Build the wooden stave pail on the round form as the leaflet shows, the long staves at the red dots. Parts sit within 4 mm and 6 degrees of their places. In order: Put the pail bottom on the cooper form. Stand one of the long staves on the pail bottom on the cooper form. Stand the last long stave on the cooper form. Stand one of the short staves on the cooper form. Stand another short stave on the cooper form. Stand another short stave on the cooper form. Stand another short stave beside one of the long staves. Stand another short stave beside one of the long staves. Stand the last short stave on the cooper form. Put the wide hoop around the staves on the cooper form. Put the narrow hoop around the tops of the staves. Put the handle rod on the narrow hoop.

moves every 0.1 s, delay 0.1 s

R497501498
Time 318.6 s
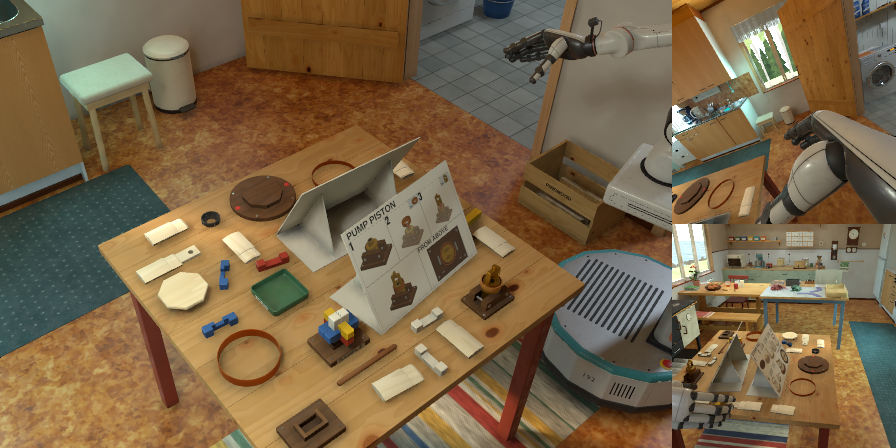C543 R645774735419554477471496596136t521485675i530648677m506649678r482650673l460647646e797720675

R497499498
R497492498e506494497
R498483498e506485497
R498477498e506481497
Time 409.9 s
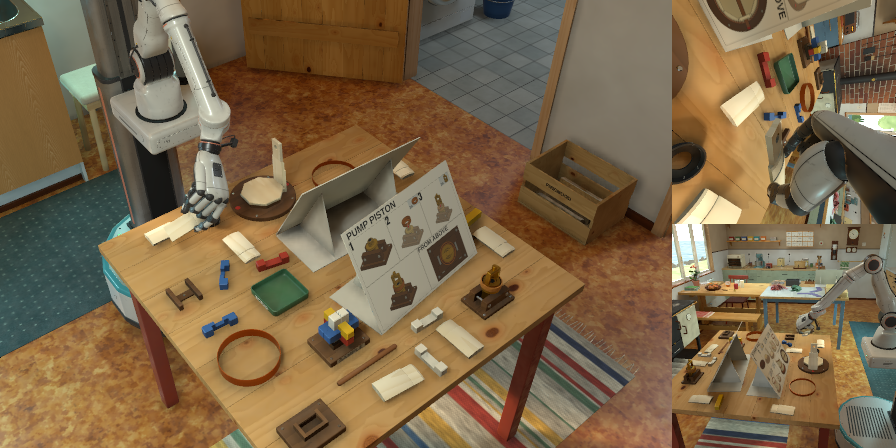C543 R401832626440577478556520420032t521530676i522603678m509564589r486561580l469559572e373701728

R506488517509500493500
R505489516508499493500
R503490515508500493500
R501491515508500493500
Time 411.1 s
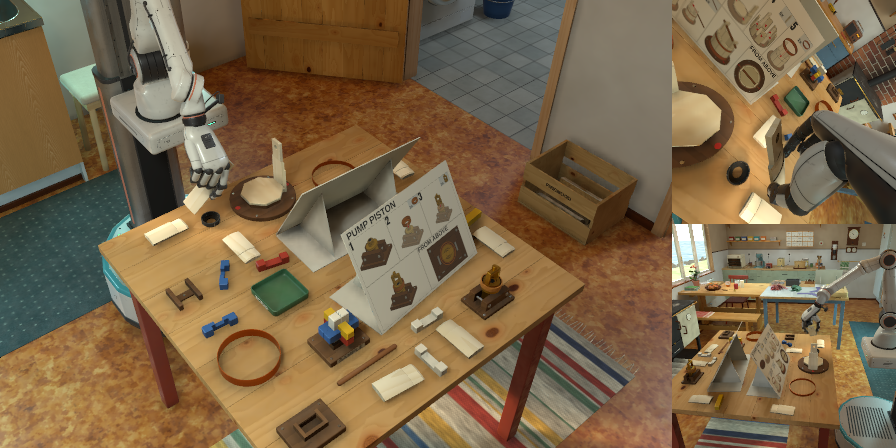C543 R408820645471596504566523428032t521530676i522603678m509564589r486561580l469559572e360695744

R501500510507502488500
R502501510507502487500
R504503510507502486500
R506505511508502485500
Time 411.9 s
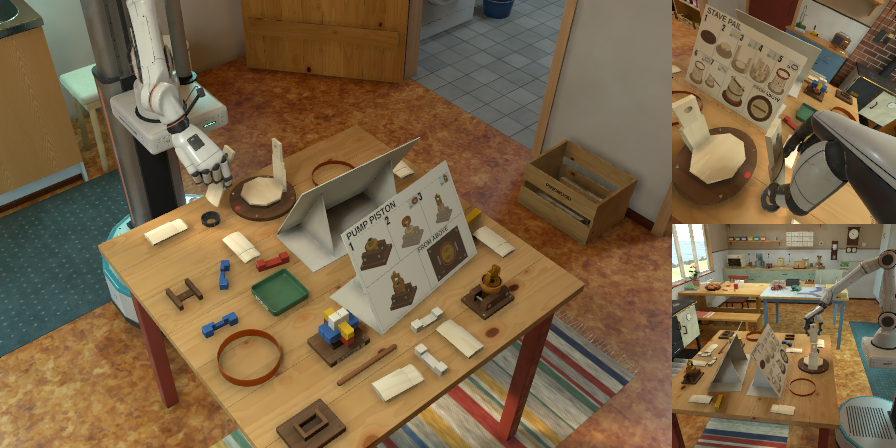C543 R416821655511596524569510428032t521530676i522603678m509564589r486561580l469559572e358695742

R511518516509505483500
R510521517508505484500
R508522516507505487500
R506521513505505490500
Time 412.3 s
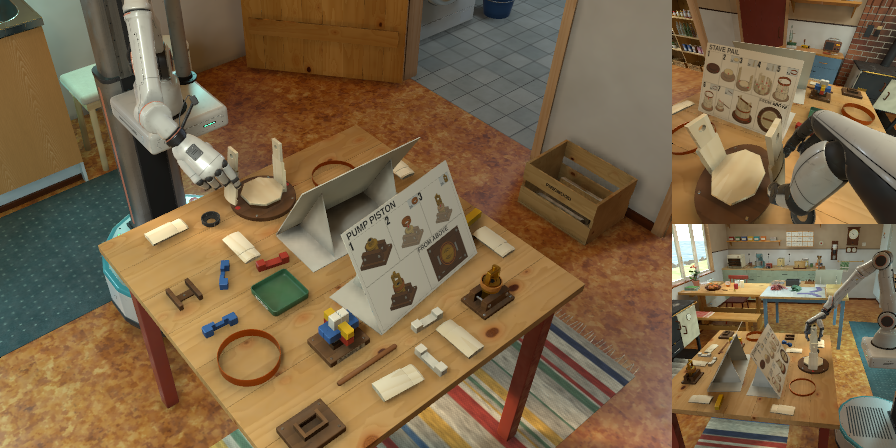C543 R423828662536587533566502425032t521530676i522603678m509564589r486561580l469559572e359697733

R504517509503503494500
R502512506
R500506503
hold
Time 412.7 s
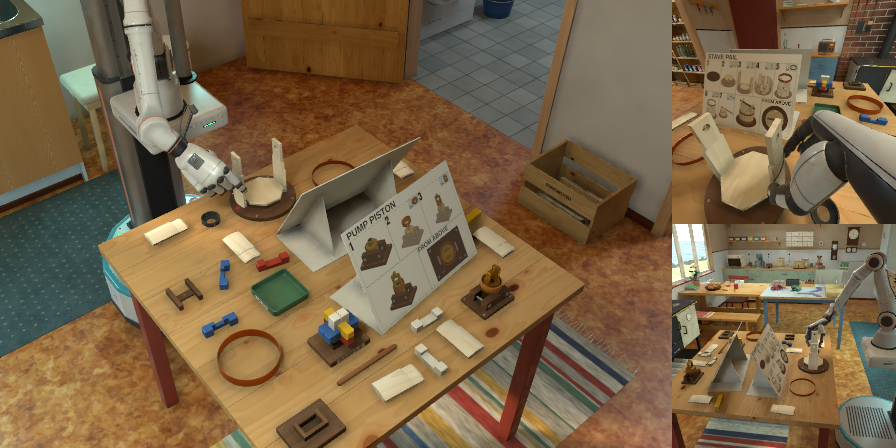C543 R426834665545582536562500422032t521530676i522603678m509564589r486561580l469559572e360700726

R498501501
hold
hold
R500501501500500499500
R502503502
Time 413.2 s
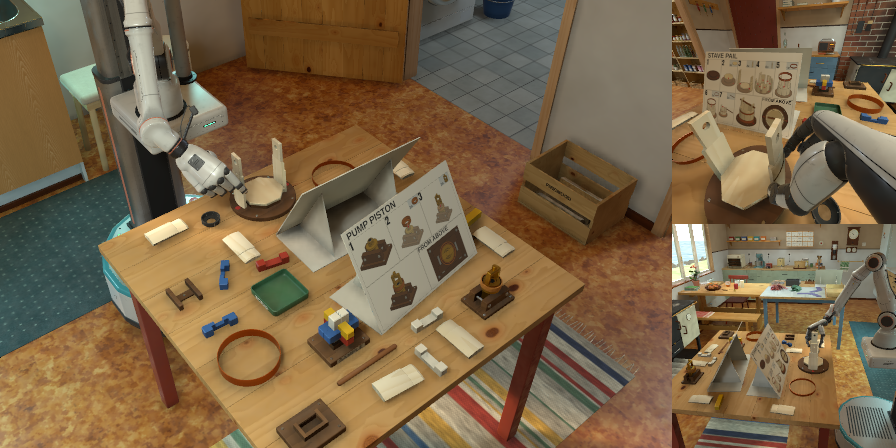C543 R426835665545582536562500422032t521530676i522603678m509564589r486561580l469559572e360700725

R502505502
R500505501
R499505501
R499505501
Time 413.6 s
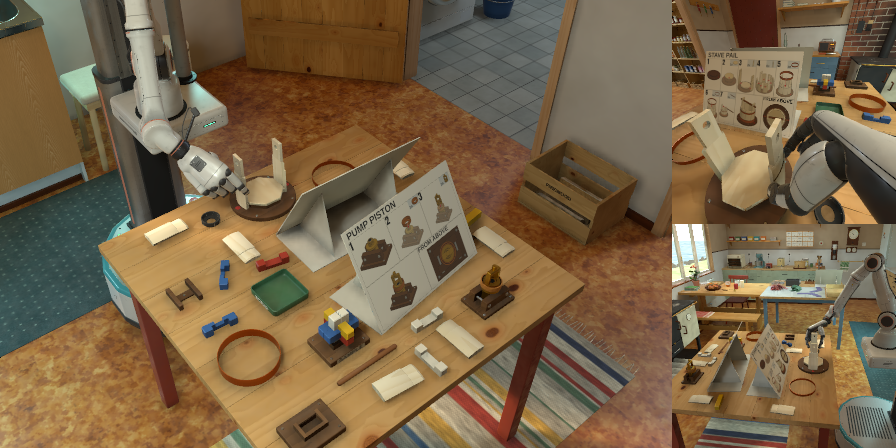C543 R427837666545582536562499422032t521530676i522603678m509564589r486561580l469559572e361701724

R499505501
R498505501
R499500501
hold
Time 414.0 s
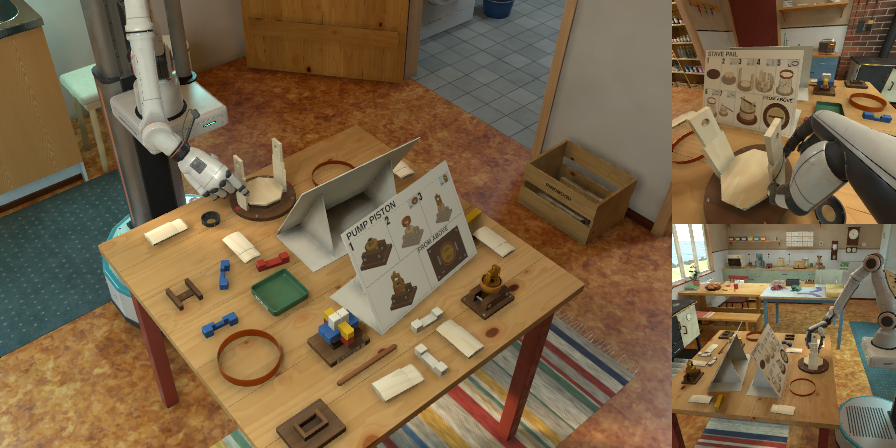C543 R427838666546581535562499422032t522530676i522603678m509564589r486561580l469559572e361701722

hold
hold
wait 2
R498501500500499500500t501516497i501484497
Rt501500500i500499500
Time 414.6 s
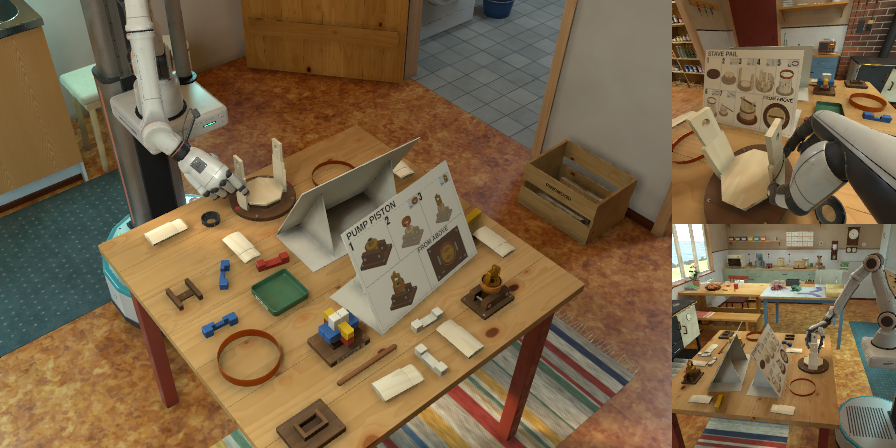C543 R428838666546582535562499422032t522530676i522603678m509564589r486561580l469559572e361701723

Rt500499500i500501500
Rt500499500i501502500
Rt499499500i500502500
Rt500498500i500502500
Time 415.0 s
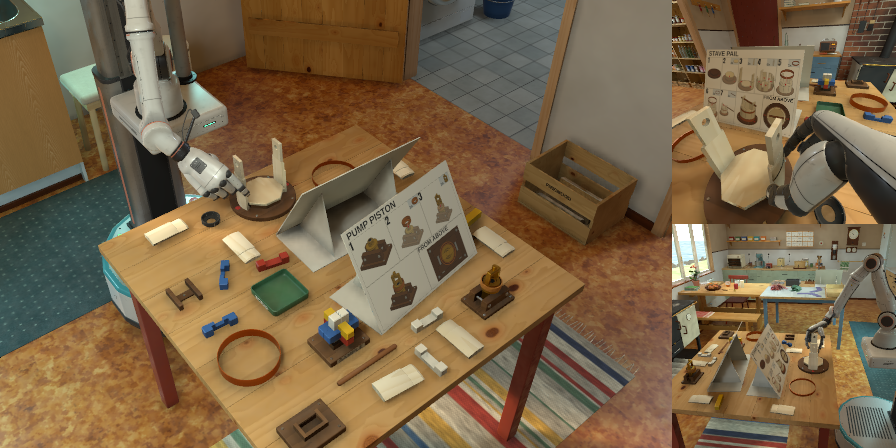C543 R427838666545582536563499422036t522528677i522606678m509564589r486561580l469559572e361701722

R499500501t499494500i499505500m500498506r500497504l501498504
Rt500495500i500504500m500497510r500496505l500498504
Rt500497500i500502500m500499512r500497509l501498508
Rm500500509r500499507l501498506
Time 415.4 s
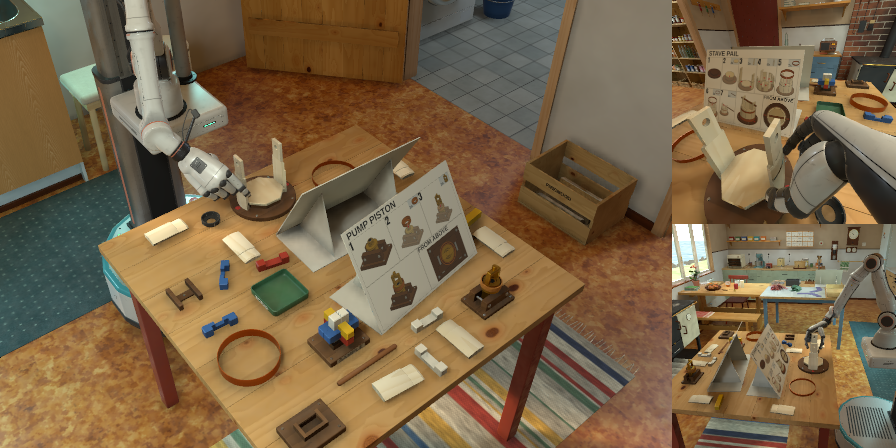C543 R428838666545582536563499422042t521523677i522610678m509561596r486558584l469557576e361701723

Ri499500500m500501506r500500506l500500504
Rm499500504l500500502
R498500500499500500500r500500503l500500503
R497500499499500501500m500500501r500500503
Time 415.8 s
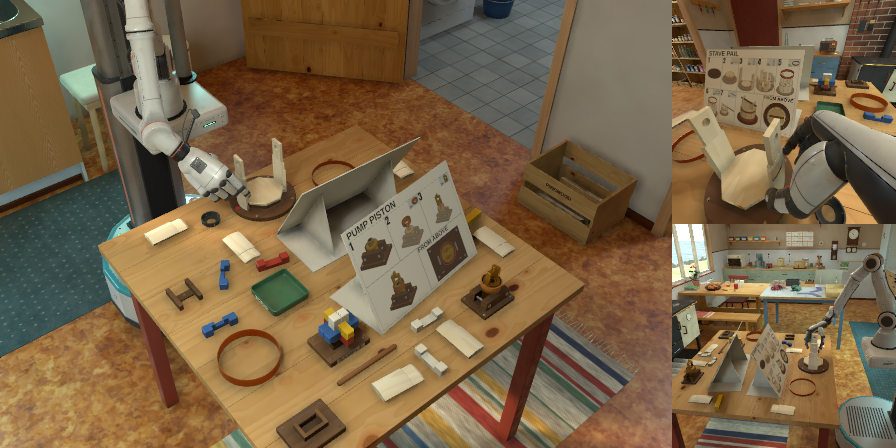C543 R427838666545582536563499422042t522522677i521610678m509562605r486557591l469556582e361701723

R495500498497500504500
R493500495493500509500l501500501
R492500494492501511500
R494502495493501510500
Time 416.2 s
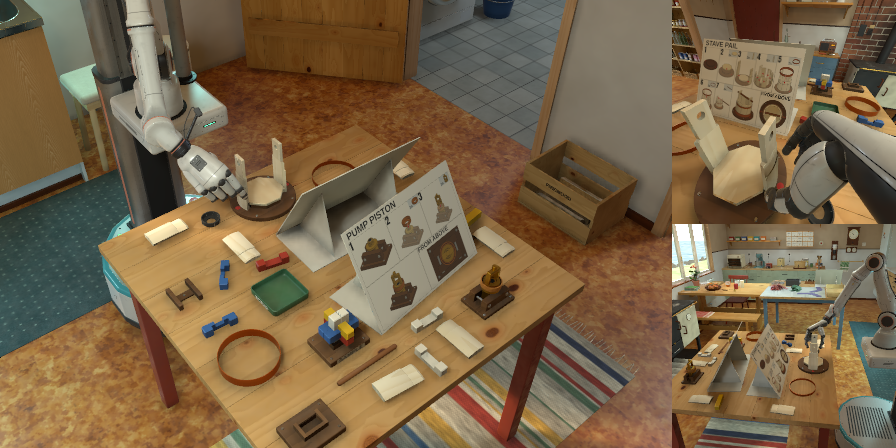C543 R425838664538588530563500422042t522522677i521610678m509562605r486557594l470556584e361700726

R500508494494500507500
R507515490496499505500
R510520488497500503500
R511522488498500501500
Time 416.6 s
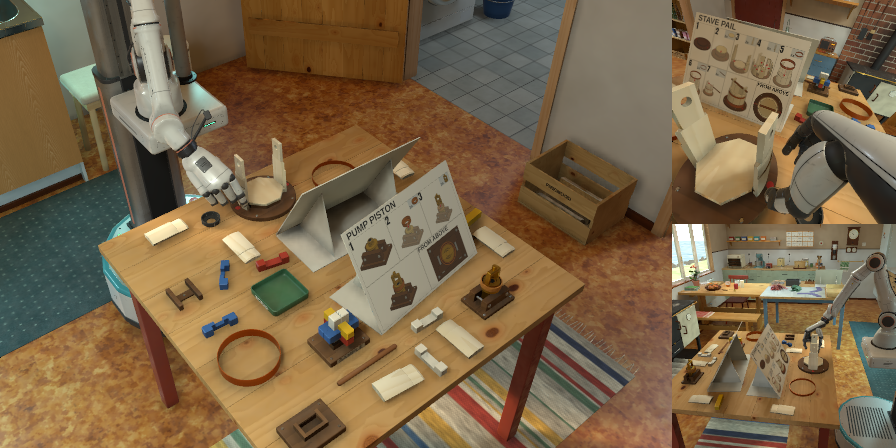C543 R426843659528593524563501422042t522522677i521610678m509562605r486557594l470556585e363700727

R509522490
R507520492
R504514495
R501505499499501500500
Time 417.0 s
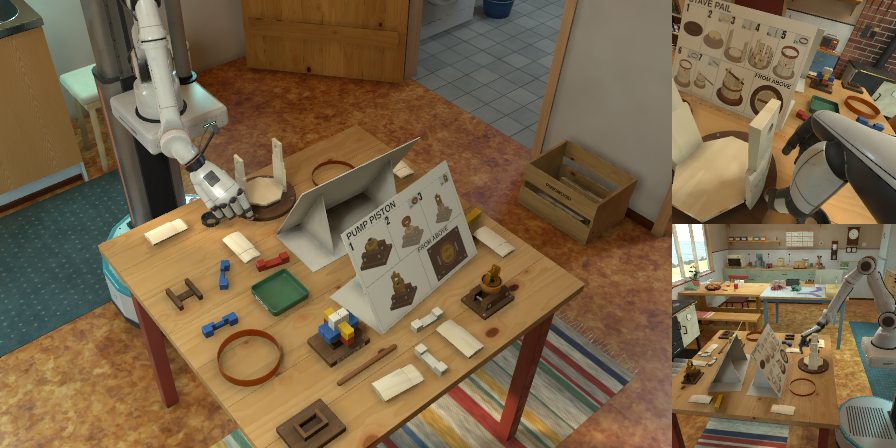C543 R430852655528593523563501422042t522522677i521610678m509562605r486557594l470556585e367705717

hold
hold
hold
R499501501
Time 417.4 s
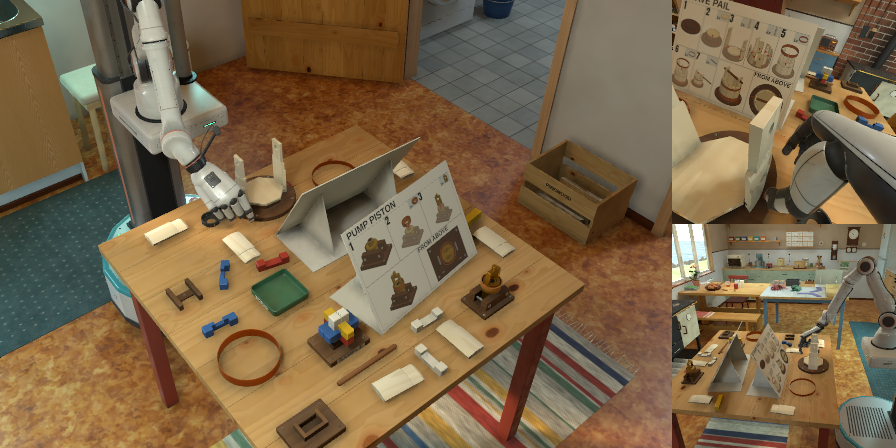C543 R430852655528593522562500422042t522522677i521610678m509562605r486557594l470556585e368705716

R501501503
R503501504
R503501504
R503501504
R503501504
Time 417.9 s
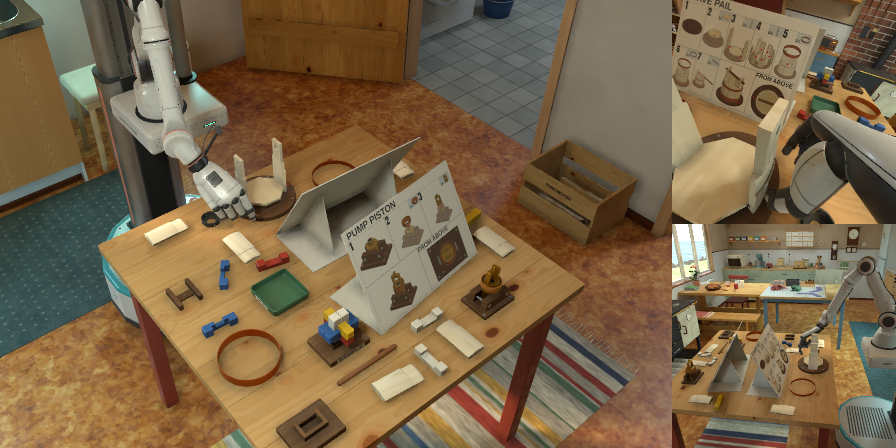C543 R432852656528594522562500422042t522522677i521610678m509562605r486557594l470556585e369705717

R502501504500501499500
hold
R499500501
R497500499
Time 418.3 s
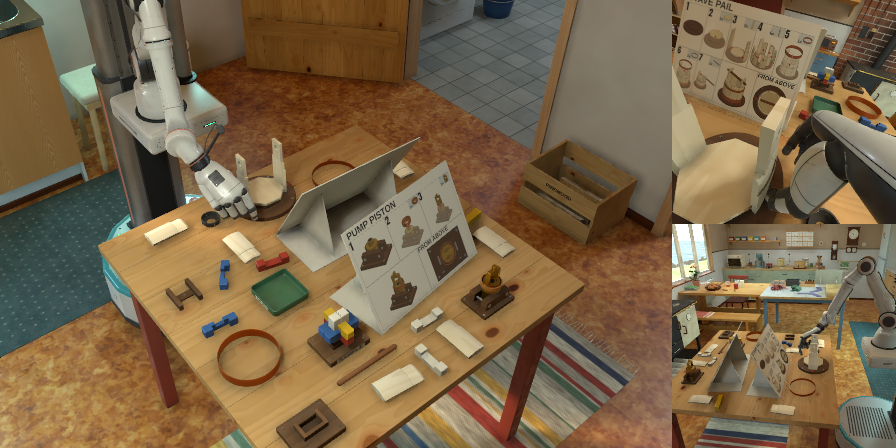C543 R433852657528593522562500421042t521523676i521610678m509562605r486557594l470556585e369705717

R495501498
R494501497
R494501497
R495500497
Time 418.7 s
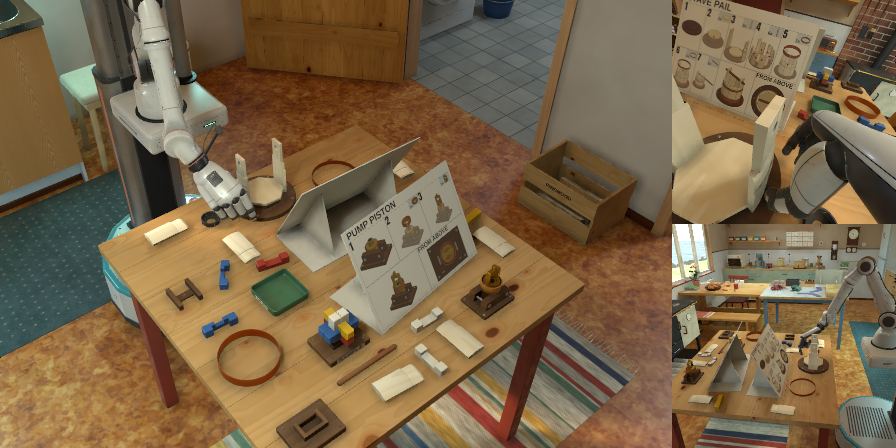C543 R432852656528593522562500421042t521522677i521610678m509562605r486557594l470556585e369705716

R496498499
R497496500
R497495500
R497495499
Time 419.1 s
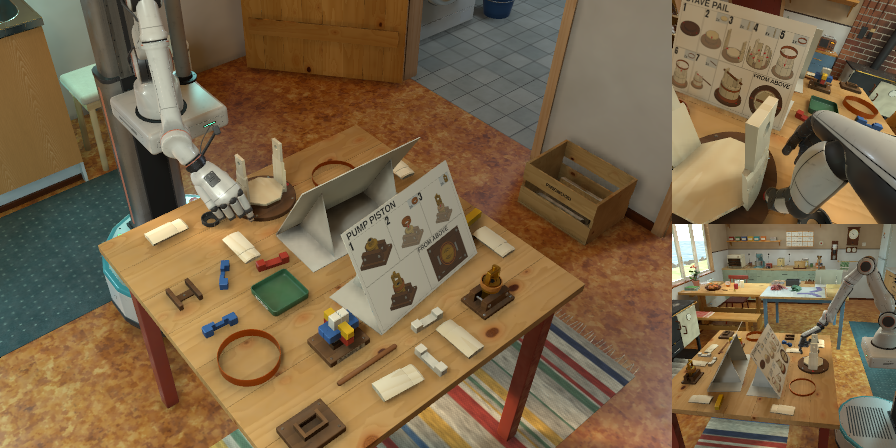C543 R430851655529593522562500421042t521522677i521610678m509562605r486557594l470556585e368705717

R498495499
R498495500
R498495500
R498495500
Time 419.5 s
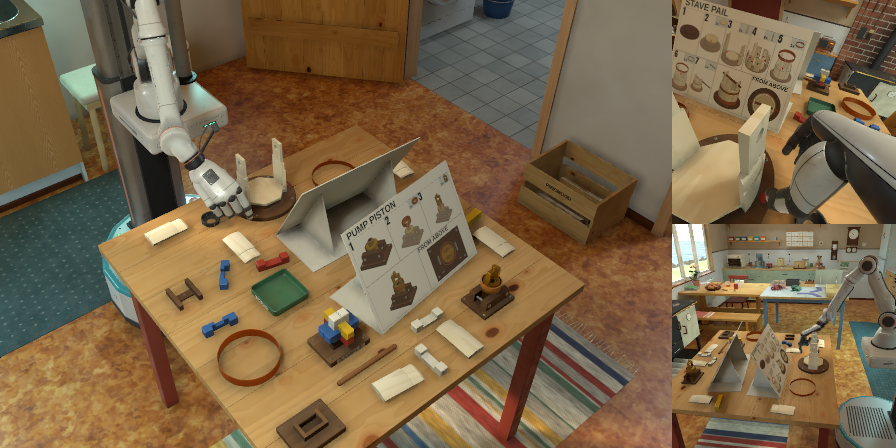C543 R430849654529593522562500421042t521522677i521610678m509562605r486557594l470556585e367704719

R498496500
R498496500
R498495500
R498494500
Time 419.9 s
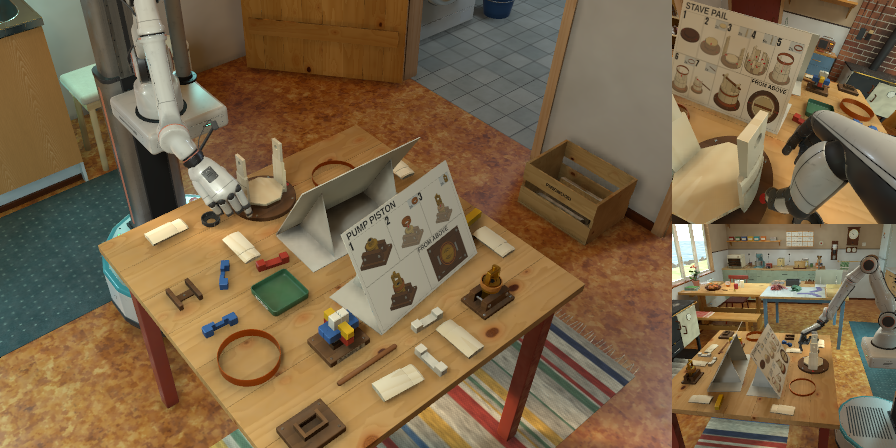C543 R430847654528593522562500421042t521522677i521610678m509562605r486557594l470556585e366703720

R498495501
R498496501
R498497500
hold
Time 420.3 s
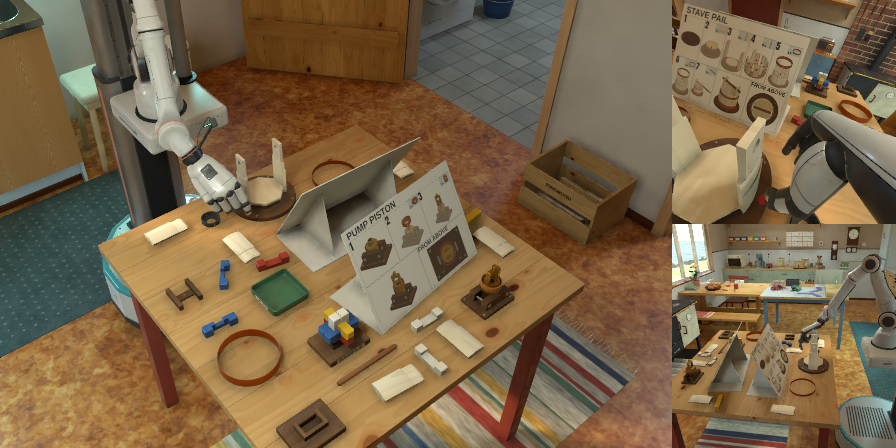C543 R429844654528593522562500421042t521522677i521610678m509562605r486557594l470556585e365702722

hold
hold
hold
R497497500498499502500
R494492498496497504500
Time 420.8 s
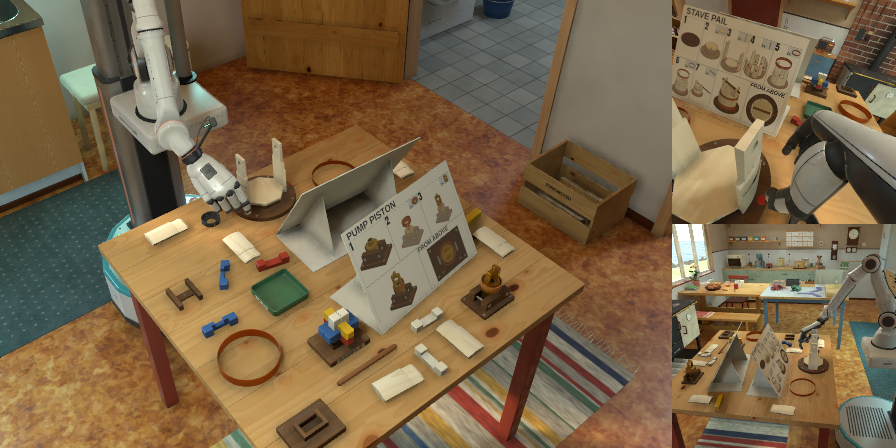C543 R429844653528593522562500421042t521522677i521610678m509562605r486557594l470556585e365702722

R491487496495495507500
R489485494493494510500
R489485494491493512500
R489486494490493514500
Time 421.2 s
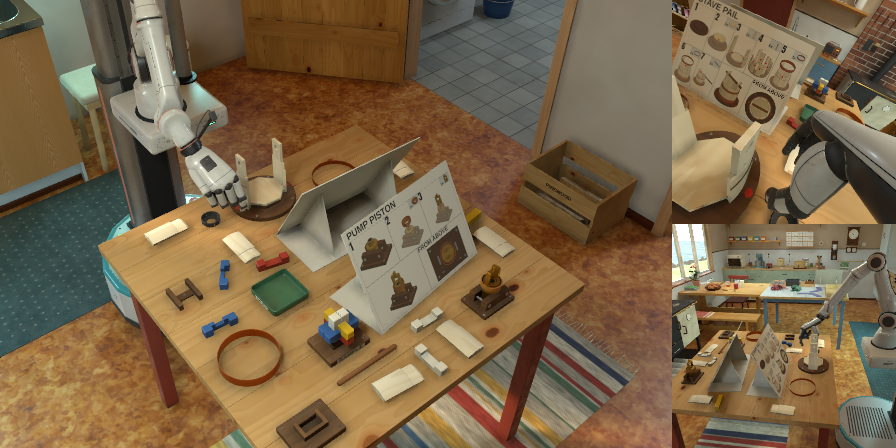C543 R425838651515598514568501426042t521522677i521610678m509562605r486557594l470556585e363699729

R490489493490493515500
R492492493490493514500
R494496493490494512500
R496499493490495511500
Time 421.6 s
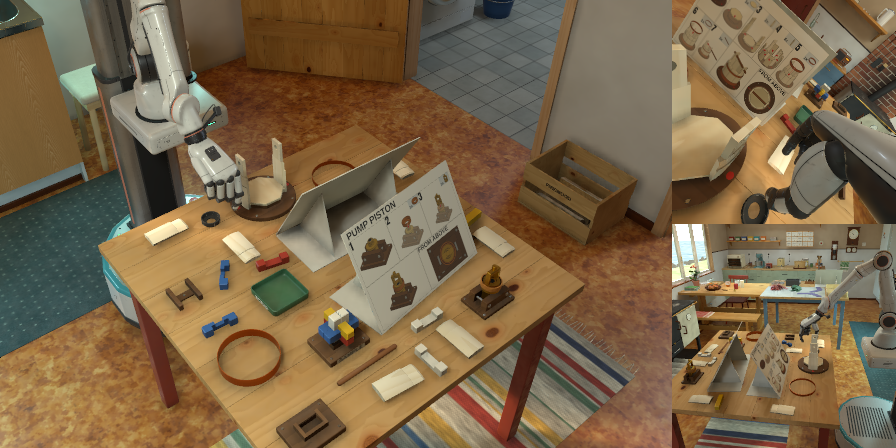C543 R420833647495600502574505433042t521522677i521610678m509562605r486557594l470556585e363697737

R497502492490495510500
R498502490490494508500
R498503492492495506500
R498503493494496504500
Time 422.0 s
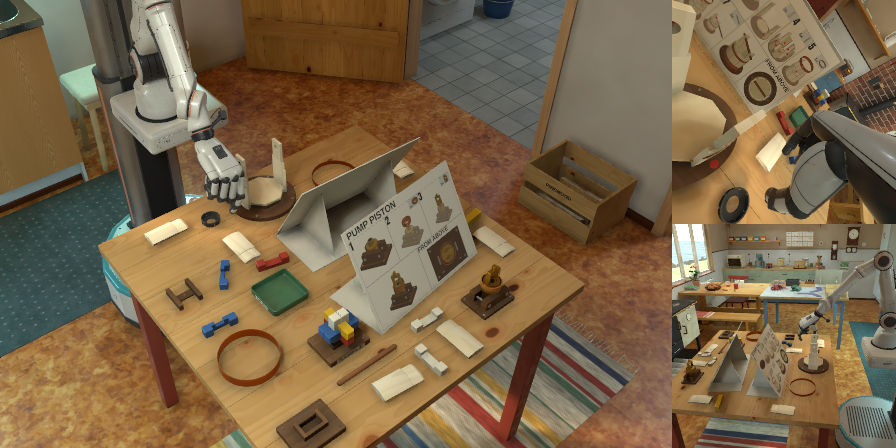C543 R419833642480597484578506438042t521522677i521610678m509562605r486557594l470556585e364697738

R498503494494497503500
R498502494495497502500
R499502496496497501500
R499501495496497501500
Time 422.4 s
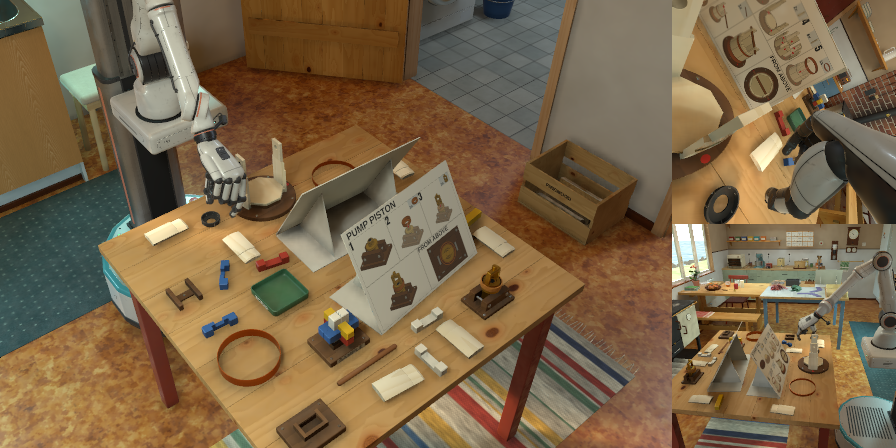C543 R419834639477594476581505442042t521522677i521610678m509562605r486557594l470556585e365697737

R497502495497497501500
R495502495497498501500
R496502496497498501500
R498502496497498501500
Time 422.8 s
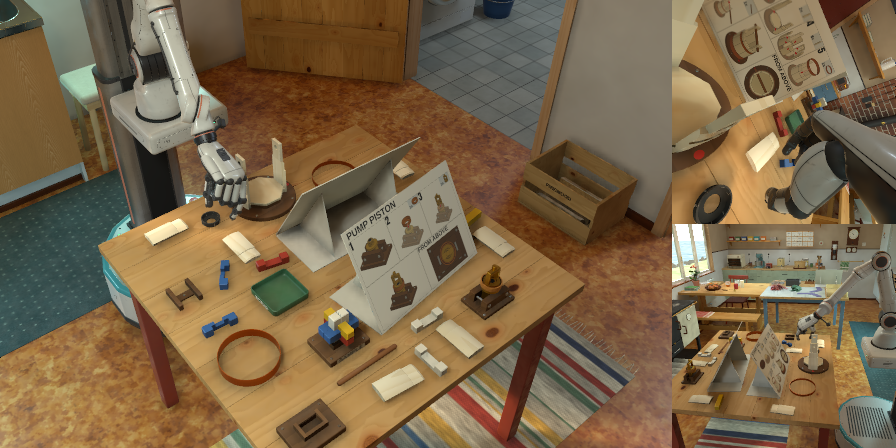C543 R419834637476593471583504445042t521522677i521610678m509562605r486557594l470556585e366698735

R499502495497498501500
R500501493496497501500
R500502493495495501500
R500503492495493500500
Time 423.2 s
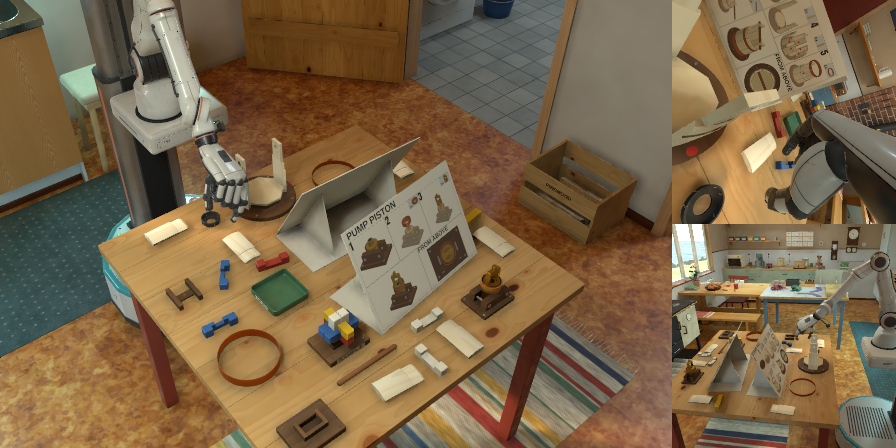C543 R420834634476590465586503449042t521522677i521610678m509562605r486557594l470556585e367698734

R501504490495491500500
R503504489494489499500
R503505489494488499500
R504506490495487499500
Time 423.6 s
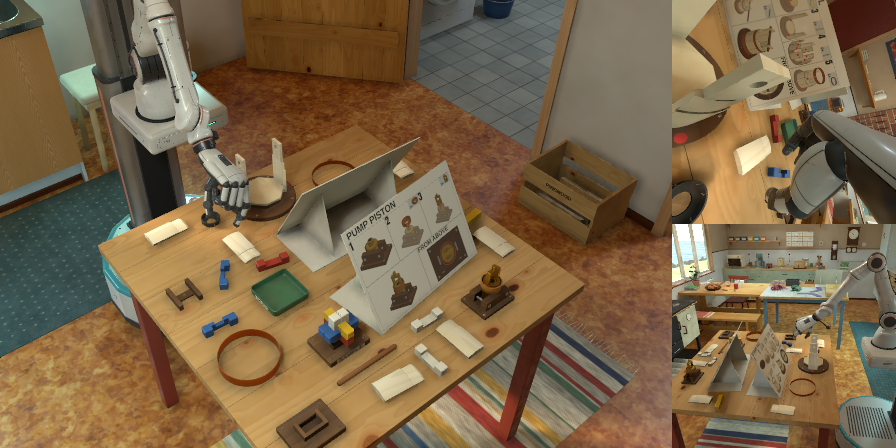C543 R421836628482587454592499462042t521522677i521610678m509562605r486557594l470556585e367699730

R505506490495484498500
R505506493496483498500
R505506495497482498500
R505507497499480498500
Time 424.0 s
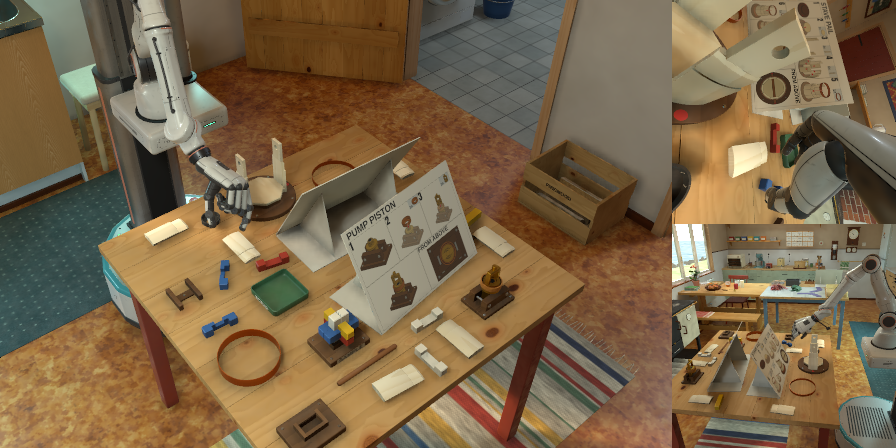C543 R425838624496583445599496486042t521522677i521610678m509562605r486557594l470556585e368702723

R505508500500478499500
R504508502500477500500
R503509504501476501500
R501510506502475502500
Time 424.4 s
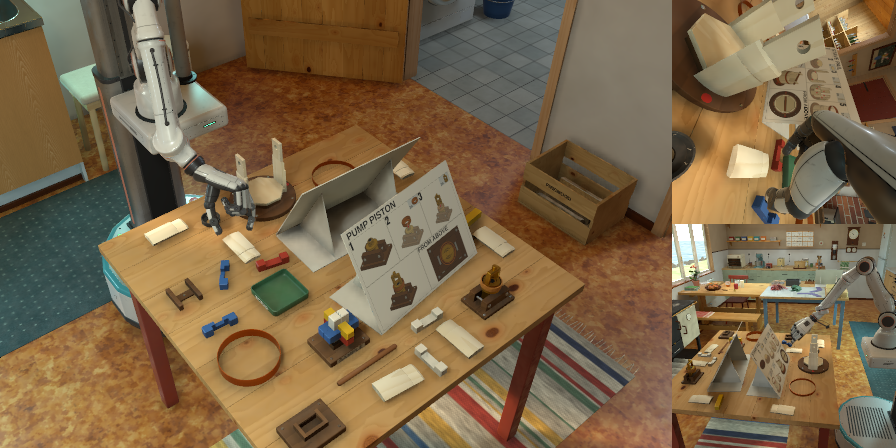C543 R429841624514583446598496520042t521522677i521610678m509562605r486557594l470556585e367706715

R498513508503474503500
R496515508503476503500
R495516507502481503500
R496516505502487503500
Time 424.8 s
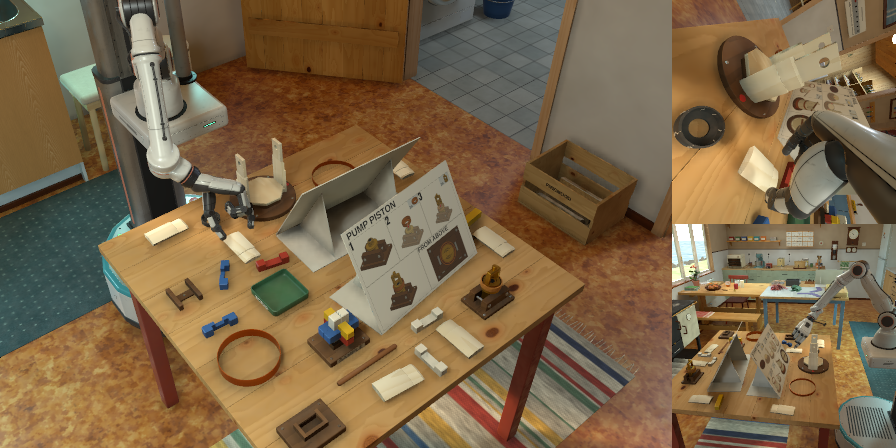C543 R429847628529585456584499554042t521522677i521610678m509562605r486557594l470556585e366712705

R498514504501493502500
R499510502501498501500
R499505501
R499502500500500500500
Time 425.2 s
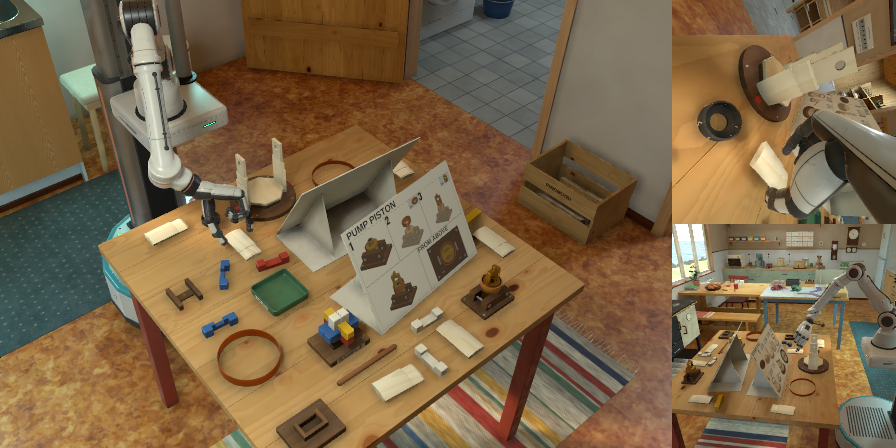C543 R428852629531587461578500562042t521522677i521610678m509562605r486557594l470556585e367716700

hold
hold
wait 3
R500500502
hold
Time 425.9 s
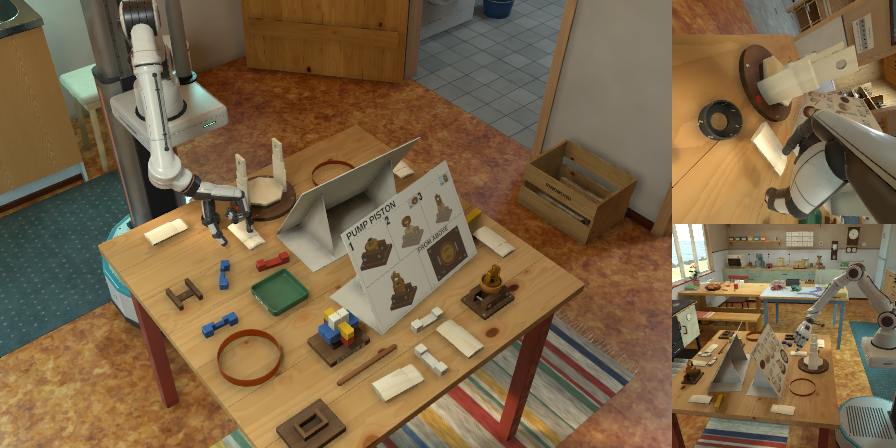C543 R428852629531587461578501562042t521522677i521610678m509562605r486557594l470556585e367717700

hold
hold
R492497498499502498500
R483493494498504497500
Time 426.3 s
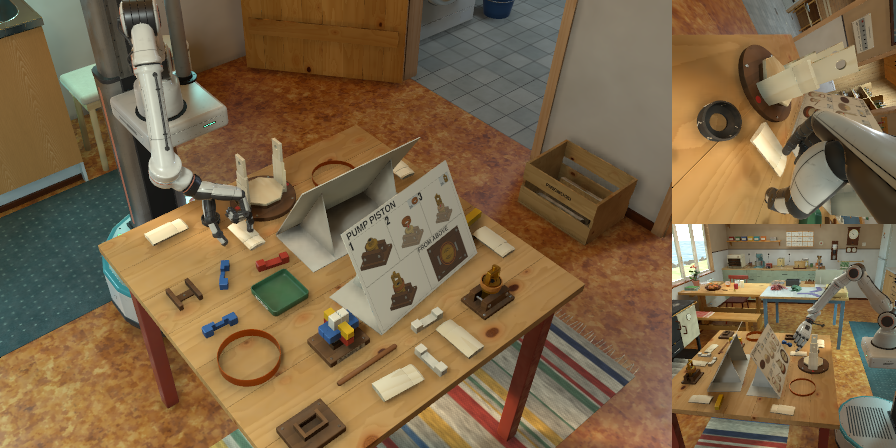C543 R429852629531587460579500562042t521522677i521610678m509562605r486557594l470556585e368716700

R469488489496508495500
R458485486494512493500
R447483483492515492500
R441484479491518492500
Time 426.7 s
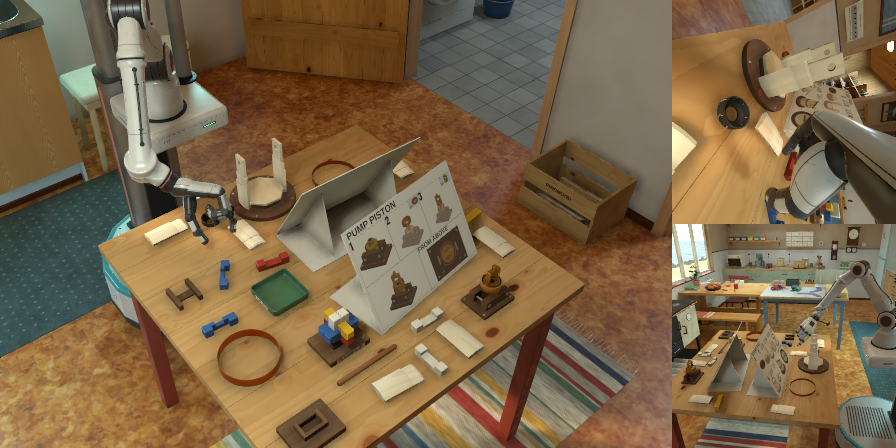C543 R416847624532582452585498552042t521522677i521610678m509562605r486557594l470556585e360713703

R437489476490520492500
R438494474489521494500
R438497470489521496500
R440499468491521497500
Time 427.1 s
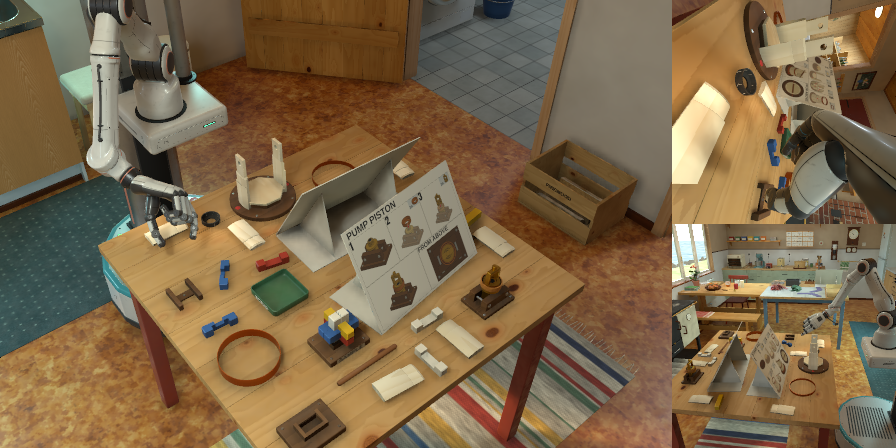C543 R386840611522568430597492522042t521522677i521610678m509562605r486557594l470556585e348710706

R440498467492520498500
R441495468493519499500
R447493472494518500500
R455493477496515501500
